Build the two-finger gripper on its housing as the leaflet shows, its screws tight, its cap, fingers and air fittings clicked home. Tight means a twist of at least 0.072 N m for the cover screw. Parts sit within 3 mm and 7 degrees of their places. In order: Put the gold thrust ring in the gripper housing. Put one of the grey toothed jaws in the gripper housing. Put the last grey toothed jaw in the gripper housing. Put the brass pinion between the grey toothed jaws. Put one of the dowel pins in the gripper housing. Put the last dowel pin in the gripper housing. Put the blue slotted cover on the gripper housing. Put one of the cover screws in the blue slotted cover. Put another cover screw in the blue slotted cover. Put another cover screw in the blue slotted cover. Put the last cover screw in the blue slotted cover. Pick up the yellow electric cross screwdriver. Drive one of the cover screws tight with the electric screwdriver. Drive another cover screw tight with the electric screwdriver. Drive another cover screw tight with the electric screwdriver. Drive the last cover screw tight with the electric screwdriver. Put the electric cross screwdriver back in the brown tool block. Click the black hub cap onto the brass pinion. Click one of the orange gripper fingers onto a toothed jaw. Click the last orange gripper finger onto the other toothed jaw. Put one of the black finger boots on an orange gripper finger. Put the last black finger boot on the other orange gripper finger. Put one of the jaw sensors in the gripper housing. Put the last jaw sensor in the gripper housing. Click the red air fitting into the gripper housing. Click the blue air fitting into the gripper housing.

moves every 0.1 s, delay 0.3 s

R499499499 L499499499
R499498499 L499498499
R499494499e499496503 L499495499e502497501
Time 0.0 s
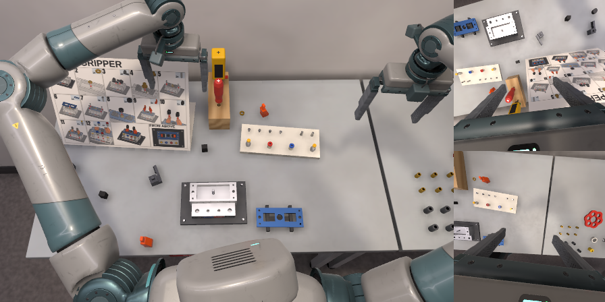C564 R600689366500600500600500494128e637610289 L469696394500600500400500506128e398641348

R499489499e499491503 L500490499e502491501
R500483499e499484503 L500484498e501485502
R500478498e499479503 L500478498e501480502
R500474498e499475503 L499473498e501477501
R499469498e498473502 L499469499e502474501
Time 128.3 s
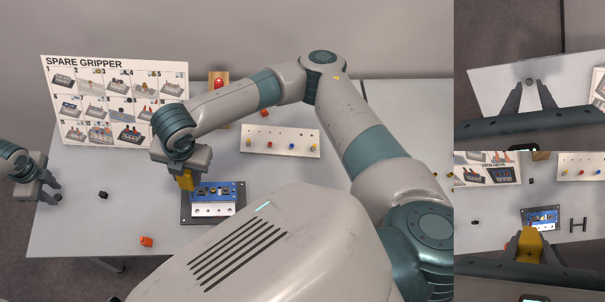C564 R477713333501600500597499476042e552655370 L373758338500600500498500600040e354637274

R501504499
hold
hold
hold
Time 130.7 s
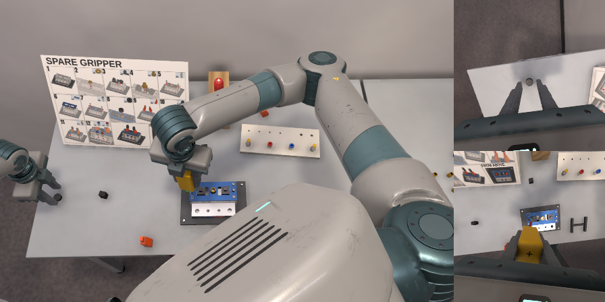C564 R477714333501600501597500475042e552656370 L373758338500600500498500600040e354637274

R501504499
hold
hold
hold
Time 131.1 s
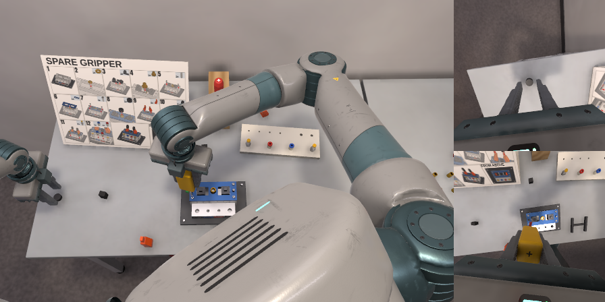C564 R477714333501600501597500474042e552656369 L373758338500600500498500600040e354637274

hold
hold
hold
R501498499500500500500
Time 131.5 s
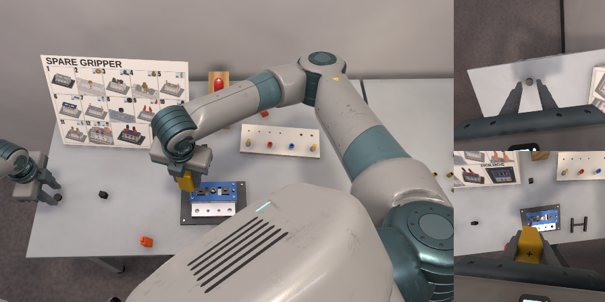C564 R477714333501600501597500475042e552656369 L373758338500600500498500600040e354637274

hold
hold
hold
hold
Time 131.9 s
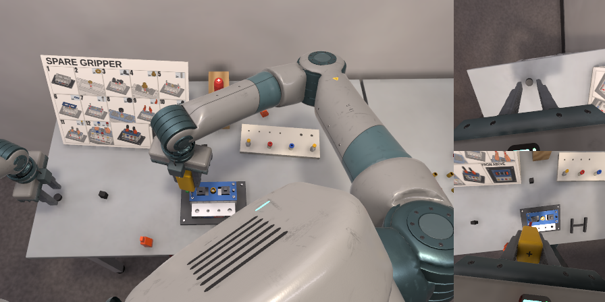C564 R477714333501600500597499477042e552656370 L373758338500600500498500600040e354637274

R502498499500501501500
R502496499500500501500
R501493499
R501490499
R501486499
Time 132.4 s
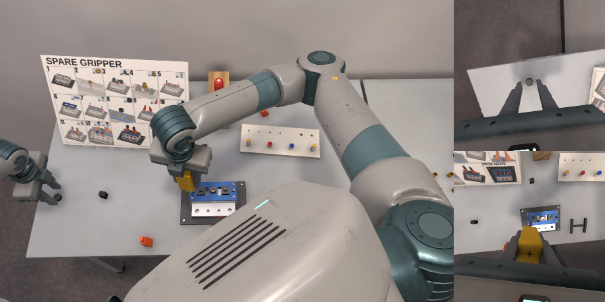C564 R477714333501600500597499477042e552656370 L373758338500600500498500600040e354637274

R501482499
R502485499e498487504
R502493501e498486504
R501499511e504481507
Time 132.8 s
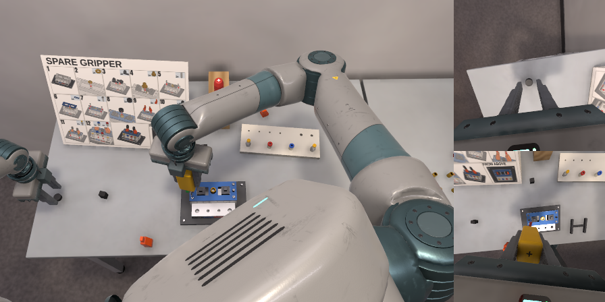C564 R477713333500600500597500477042e552655370 L373758338500600500498500600040e354637274

R501503522e510485506
R502504527500501501500e513490504
R502504526
R502502517500501501500
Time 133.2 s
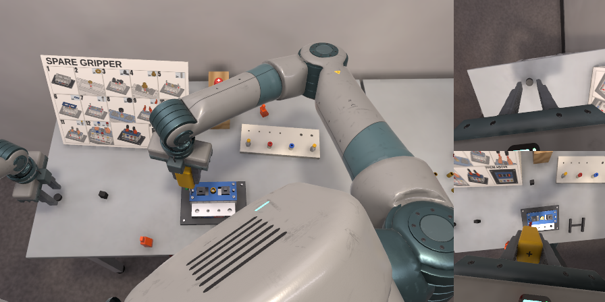C564 R476709334500600501597500477042e552651371 L373758338500600500498500600040e354637274

hold
R501498501
hold
hold
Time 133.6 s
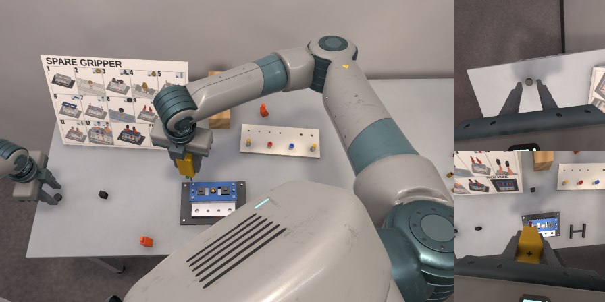C564 R476711342500600500597500476042e556648373 L373758338500600500498500600040e354637274

R502499499
R502502499
R502505498
R502508498
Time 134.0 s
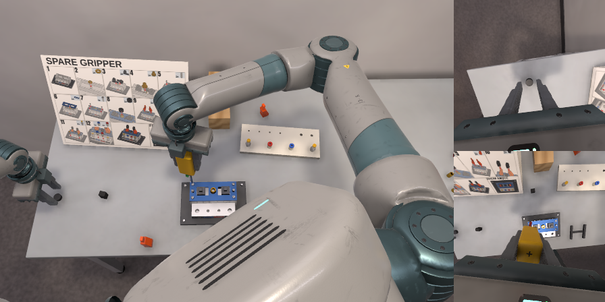C564 R476711343500600500597500476042e556648373 L373758338500600500498500600040e354637274

R502510499
R501511499
hold
R501508499
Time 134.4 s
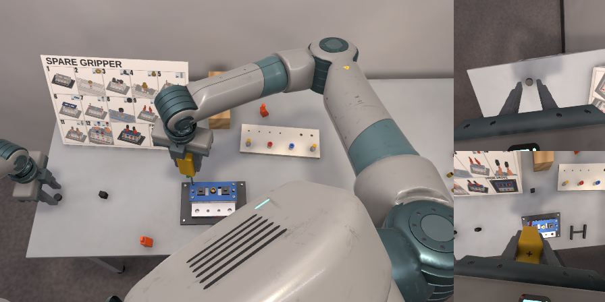C564 R477713343500600500597500476042e556649372 L373758338500600500498500600040e354637274

R501506499
R502505499
R502505499
R502504499
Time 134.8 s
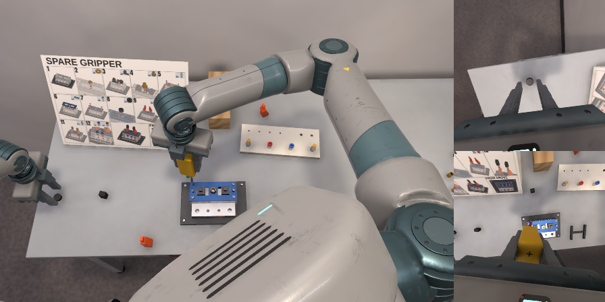C564 R477713343500600501597500476042e556649372 L373758338500600500498500600040e354637274

hold
hold
hold
R501504499500501501500
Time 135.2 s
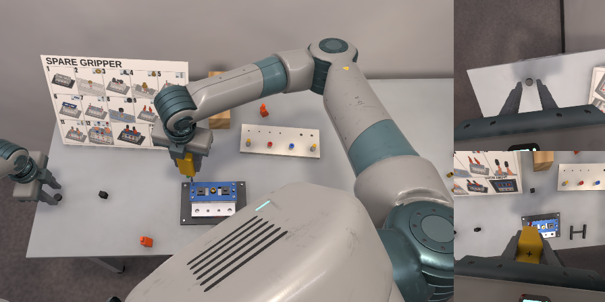C564 R477713343500600500597500476042e556649372 L373758338500600500498500600040e354637274

hold
hold
hold
R501504499
